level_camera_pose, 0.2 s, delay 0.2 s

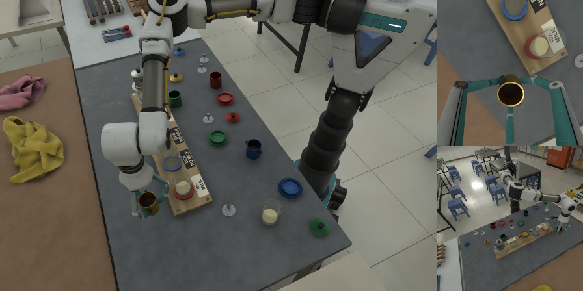R -216 774 398, 0 100 0, 78 0 -63, 46, tips 0 -28 198, 26 15 199, -26 15 199. Base. Camera 860, -1 78 62, 100 2 0
R446694349500600500578500437046t500500500i500500500m500500500 B500500500

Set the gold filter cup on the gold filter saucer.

R445679375500600500579500438032t500509498i487493497m513493497
